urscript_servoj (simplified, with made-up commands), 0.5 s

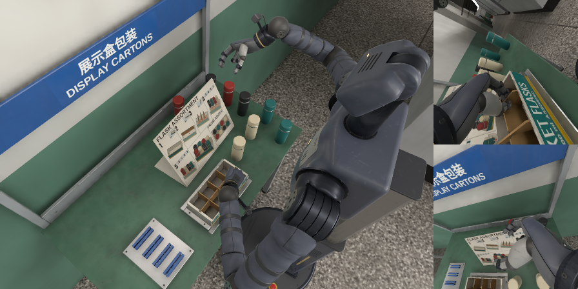R joints 33 60 -15 123 -108 73 -94, 510 -221 1278, 10 78 -62, 89 -35 -29, 66, tips 15 7 125, 24 86 125, 6 89 125, -10 40 66, -21 40 59. L joints 9 38 -58 110 49 -36 -61, 338 22 903, 39 -18 -90, 18 98 -12, 2, tips 14 -39 124, 22 -56 125, 6 -56 125, -10 -43 56, -22 -42 51. Torso joints 896. Base. Camera 178 531 2024, 23 -48 -85, -87 -49 4
right: servoj([0.5744, 1.0488, -0.2575, 2.1395, -1.8767, 1.2818, -1.6358])
right: rq_move(80)
right: set_thumb([0.015, 0.007, 0.125])
right: set_index([0.024, 0.086, 0.125])
right: set_middle([0.006, 0.089, 0.125])
right: set_ring([-0.010, 0.040, 0.066])
right: set_little([-0.021, 0.040, 0.059])
left: servoj([0.1631, 0.6553, -1.0110, 1.9278, 0.8488, -0.6361, -1.0605])
left: rq_move(250)
left: set_thumb([0.014, -0.039, 0.124])
left: set_index([0.022, -0.056, 0.125])
left: set_middle([0.006, -0.056, 0.125])
left: set_ring([-0.010, -0.043, 0.056])
left: set_little([-0.022, -0.042, 0.051])
set_torso([0.896])
set_base([0.000, 0.000, 0.0000])

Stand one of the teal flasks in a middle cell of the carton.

right: servoj([-0.0804, 1.2338, 0.1514, 2.2430, -1.9629, 1.0489, -1.7436])
right: rq_move(76)
right: set_thumb([0.015, 0.005, 0.125])
right: set_index([0.024, 0.088, 0.125])
right: set_middle([0.006, 0.088, 0.125])
right: set_little([-0.021, 0.039, 0.059])
left: servoj([0.0346, 0.7515, -0.8500, 2.0642, 0.8393, -0.5602, -0.8607])
left: rq_move(59)
left: set_thumb([0.015, -0.001, 0.124])
left: set_index([0.023, -0.095, 0.125])
left: set_middle([0.007, -0.094, 0.125])
left: set_ring([-0.010, -0.041, 0.062])
left: set_little([-0.021, -0.040, 0.059])
set_base([0.000, 0.000, 0.0001])
